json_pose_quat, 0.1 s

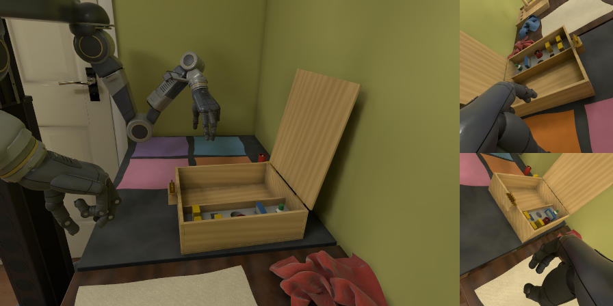R 334 -330 183, 0 0 -100, 71 70 0, 23, tips 16 28 125, 24 66 125, 7 66 125, -10 41 66, -21 39 59. L 434 181 173, 0 0 -100, -58 82 0, 96, tips 15 12 123, 24 -105 124, 6 -106 125, -11 -41 70, -22 -37 65. Base. Camera 579 -656 469, -5 91 -40, 100 8 5
{"right": {"position": [0.334, -0.330, 0.183], "rotation": [0.000, -0.384, -0.923, 0.001], "gripper": 0.023, "thumb": [0.016, 0.028, 0.125], "index": [0.024, 0.066, 0.125], "middle": [0.007, 0.066, 0.125], "ring": [-0.010, 0.041, 0.066], "little": [-0.021, 0.039, 0.059]}, "left": {"position": [0.434, 0.181, 0.173], "rotation": [0.002, 0.302, -0.953, 0.001], "gripper": 0.096, "thumb": [0.015, 0.012, 0.123], "index": [0.024, -0.105, 0.124], "middle": [0.006, -0.106, 0.125], "ring": [-0.011, -0.041, 0.070], "little": [-0.022, -0.037, 0.065]}, "base": [0.000, 0.000, 0.000]}

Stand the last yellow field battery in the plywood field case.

{"right": {"little": [-0.022, 0.039, 0.059]}, "left": {"thumb": [0.015, 0.011, 0.124], "index": [0.024, -0.102, 0.125], "middle": [0.006, -0.104, 0.125], "ring": [-0.010, -0.040, 0.066], "little": [-0.021, -0.039, 0.059]}}
